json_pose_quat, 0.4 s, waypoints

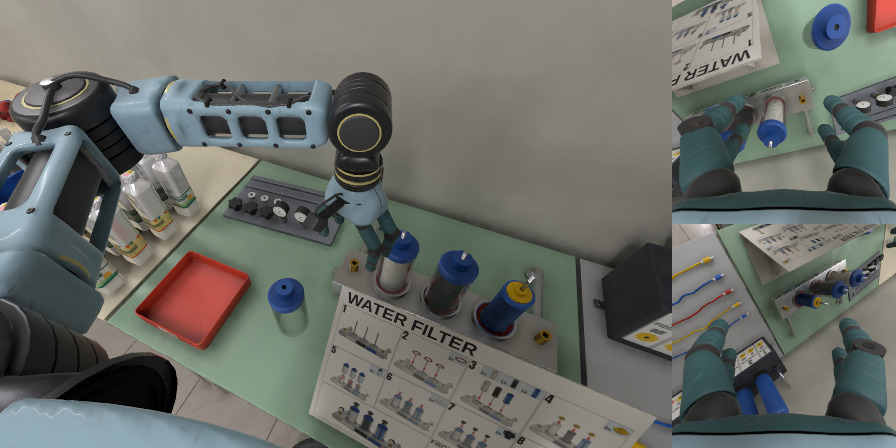R 374 -436 1254, 12 47 -88, 34 81 48, 112, tips 19 -66 131, 19 66 131, -19 66 131, -19 -66 131. L 411 133 1107, 1 -1 -100, 31 95 0, 81, tips 19 49 131, 19 -49 131, -19 -49 131, -19 49 131. Base. Head 25 50. Camera 123 31 1506, 58 27 -76, 42 -91 0
{"right": {"position": [0.374, -0.436, 1.254], "rotation": [0.015, 0.183, 0.951, 0.249], "gripper": 0.112, "thumb": [0.019, -0.066, 0.131], "index": [0.019, 0.066, 0.131], "middle": [-0.019, 0.066, 0.131], "ring": [-0.019, -0.066, 0.131]}, "left": {"position": [0.411, 0.133, 1.107], "rotation": [0.006, 0.158, 0.987, -0.002], "gripper": 0.081, "thumb": [0.019, 0.049, 0.131], "index": [0.019, -0.049, 0.131], "middle": [-0.019, -0.049, 0.131], "ring": [-0.019, 0.049, 0.131]}, "base": [0.000, 0.000, 0.000], "head": [0.435, 0.869]}

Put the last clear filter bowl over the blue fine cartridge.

{"right": {"position": [0.375, -0.436, 1.254], "rotation": [0.015, 0.183, 0.951, 0.248]}, "left": {"position": [0.356, 0.229, 1.077], "rotation": [0.001, 0.306, 0.952, -0.001], "gripper": 0.082}, "head": [0.432, 0.870]}
